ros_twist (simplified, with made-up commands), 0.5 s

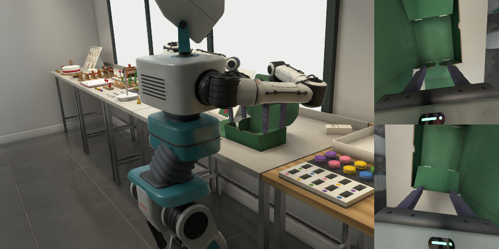R 475 -37 88, 0 6 -100, 100 1 0, 89. L 474 196 89, 0 -10 -99, -100 -1 0, 70. Base. Camera -600 -1045 582, 51 81 -30, 83 -55 -6

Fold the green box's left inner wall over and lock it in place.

right_twist: {linear: {x: 0.000, y: 0.000, z: 0.000}, angular: {x: 0.00, y: 0.00, z: 0.00}}
right_gripper: {position: 0.089}
left_twist: {linear: {x: -0.004, y: 0.151, z: 0.047}, angular: {x: -0.31, y: -0.01, z: 0.00}}
left_gripper: {position: 0.090}
cmd_vel: {linear: {x: 0.000, y: 0.000}, angular: {z: 0.000}}
